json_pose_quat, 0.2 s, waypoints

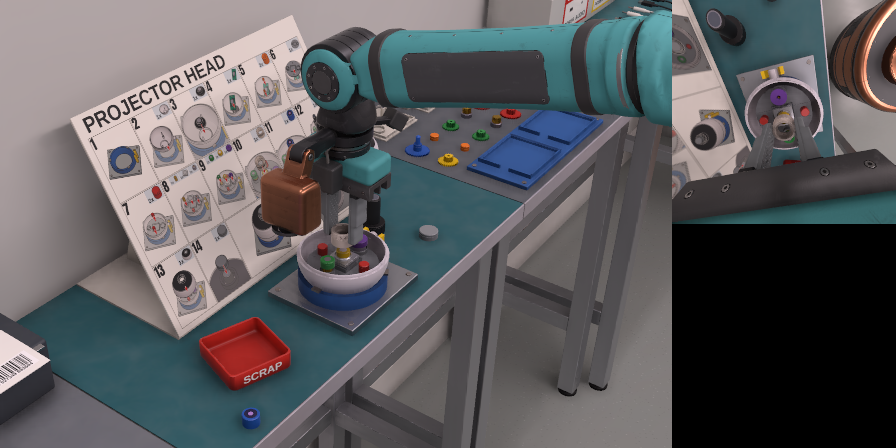R 653 52 98, 1 0 -100, -99 -11 -1, 29. Camera -72 837 803, 57 -61 -55, -73 -69 1
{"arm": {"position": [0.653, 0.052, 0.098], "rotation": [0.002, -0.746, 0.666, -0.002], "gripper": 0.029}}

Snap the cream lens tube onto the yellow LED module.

{"arm": {"position": [0.654, 0.051, 0.084], "rotation": [0.000, -0.744, 0.669, -0.002], "gripper": 0.000}}
